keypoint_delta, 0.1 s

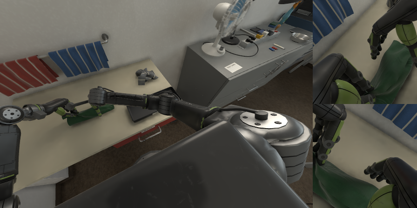R -347 525 311, -21 97 -9, -56 -4 83, 93, tips 15 -7 124, 21 101 126, 4 101 125, -13 101 122, -28 99 105. L -436 500 266, 22 97 5, -13 8 -99, 0, tips 16 -32 125, 21 -46 124, 3 -47 126, -13 -47 121, -28 -49 109. Base. Head -26 57. Camera 1348, 0 84 54, 100 0 0

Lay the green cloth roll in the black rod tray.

R495508498503500496498499503t500499500i500500500m500500500r500500500l500502500 L501495500499500500499500500t500483494i499508496m501505497r500500500l500500500 B500500500
